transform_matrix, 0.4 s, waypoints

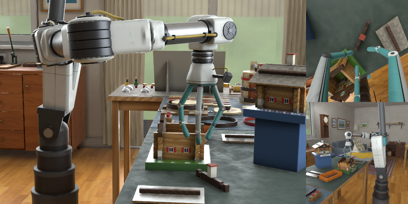R 492 -300 117, 0 0 -100, -93 -37 0, 61, tips 0 -20 199, 39 22 200, -39 23 199. Base. Camera 432 -1606 425, -5 99 -16, 100 6 1
matrix: 0.366 -0.930 -0.002 0.492 -0.930 -0.366 0.000 -0.300 -0.001 0.002 -1.000 0.117; gripper: 0.061; thumb: 0.000 -0.020 0.199; index: 0.039 0.022 0.200; middle: -0.039 0.023 0.199
base: 0.000 0.000 0.000

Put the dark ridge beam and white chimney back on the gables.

matrix: 0.467 -0.884 0.002 0.525 -0.884 -0.467 -0.001 -0.352 0.002 -0.001 -1.000 0.070; gripper: 0.060
